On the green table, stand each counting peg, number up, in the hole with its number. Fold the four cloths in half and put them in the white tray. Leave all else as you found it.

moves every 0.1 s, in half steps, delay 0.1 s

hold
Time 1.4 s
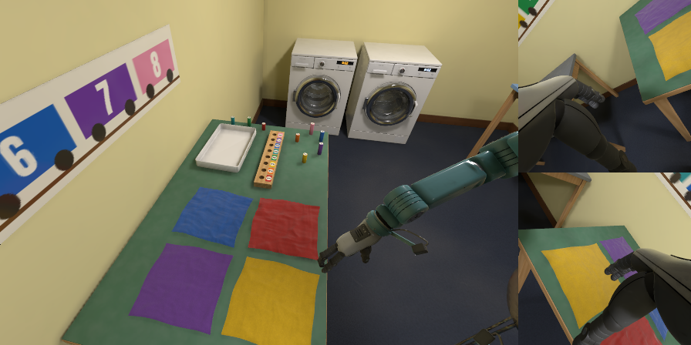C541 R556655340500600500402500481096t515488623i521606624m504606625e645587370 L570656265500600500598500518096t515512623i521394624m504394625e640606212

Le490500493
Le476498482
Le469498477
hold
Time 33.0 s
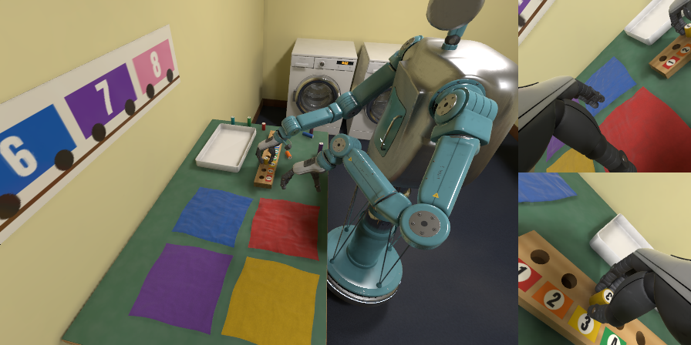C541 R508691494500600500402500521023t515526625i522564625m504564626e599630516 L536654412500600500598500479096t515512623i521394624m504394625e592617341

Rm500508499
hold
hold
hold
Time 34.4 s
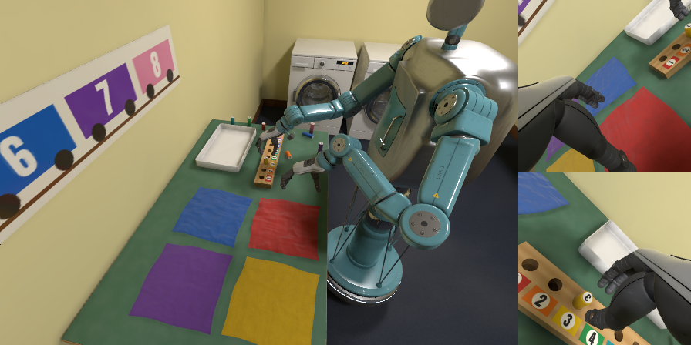C541 R511679497500600500402500521038t515520625i522573625m504573625e602632522 L536654412500600500598500479096t515512623i521394624m504394625e592617341

R552500558
R552500558
R553500560
R553500560
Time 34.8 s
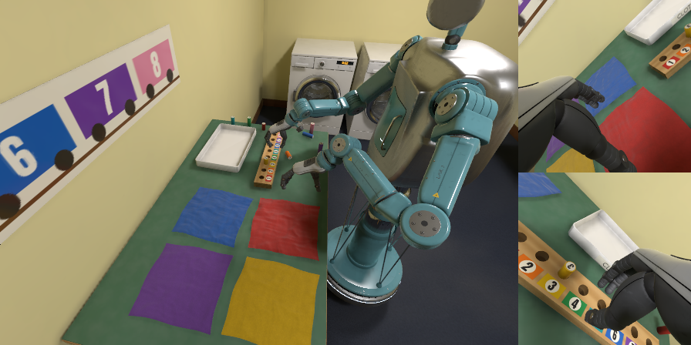C541 R522678509500600500402500521038t515520625i522573625m504573625e613636534 L536654412500600500598500479096t515512623i521394624m504394625e592617341

R553500560
R553500560
R552500558
R552500558
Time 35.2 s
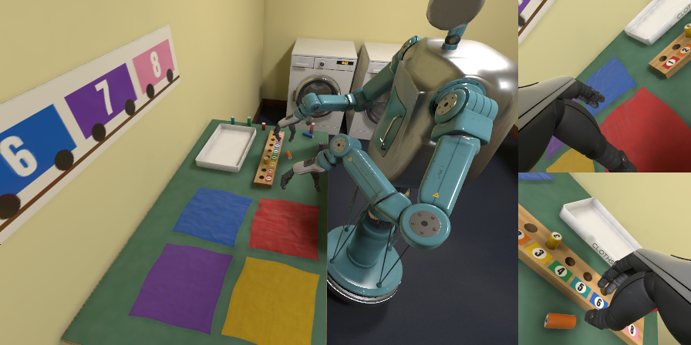C541 R533678522500600500402500521038t515520625i522573625m504574625e625637545 L536654412500600500598500479096t515512623i521394624m504394625e592617341

R552498558
R552498558e558478552
R553500560
R551500561500500500500
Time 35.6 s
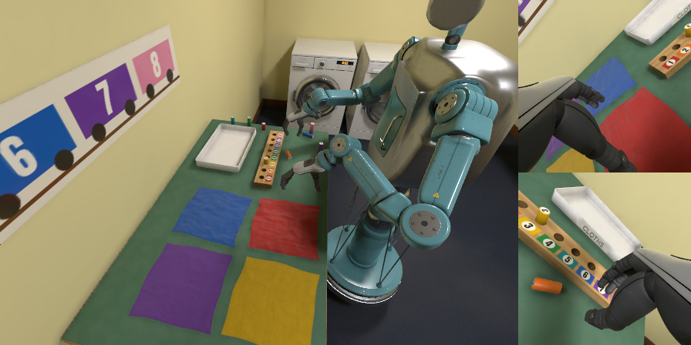C541 R545677534500600500402500520038t515520625i522573625m504573625e637634556 L536654412500600500598500479096t515512623i521394624m504394625e592617341

R552500558
R552500558
R553500560
R553498560
